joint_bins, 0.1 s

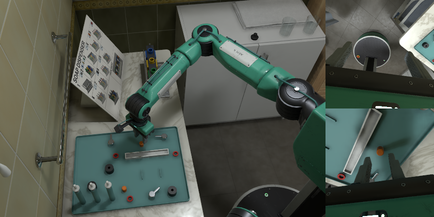R joints 73 86 -86 101 86 -77 2, 473 -580 69, 1 0 -100, 22 -97 1, 36. L joints 104 13 -80 83 -77 105 -107, 578 -17 361, 0 0 -100, 0 -100 0, 110. Torso joints 631. Base. Camera 793 47 1175, -34 -50 -79, -83 56 0

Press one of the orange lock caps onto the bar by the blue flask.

128 128 128 128 128 128 128 83 128 128 128 128 128 128 128 255 128 128 128 128
